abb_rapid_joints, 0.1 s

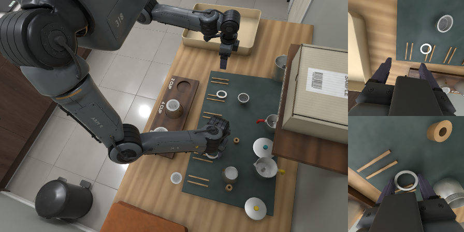R joints 12 15 -41 70 -44 -71 4, 365 -147 27, -2 -15 -99, 97 -23 2, 63. L joints -20 2 -2 115 10 -94 -8, 313 250 168, 0 0 -100, 0 -100 0, 76. Torso joints 717. Base. Camera 412 -432 970, -26 38 -89, 93 34 -13
T_ROB_R: MoveAbsJ [12.2,14.8,-40.9,70.0,-44.1,-71.3,3.6], vmax, fine, tool0;
T_ROB_R: g_MoveTo 63.0;
T_ROB_L: MoveAbsJ [-20.4,1.6,-2.4,114.7,10.3,-94.5,-7.8], vmax, fine, tool0;
T_ROB_L: g_MoveTo 75.9;
Set_torso [716.6];
Set_base [0.0,0.0,0.0];

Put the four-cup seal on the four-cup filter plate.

T_ROB_R: MoveAbsJ [11.1,14.7,-38.9,72.4,-46.2,-73.4,4.3], vmax, fine, tool0;
T_ROB_R: g_MoveTo 60.1;
Set_base [0.0,0.1,0.0];
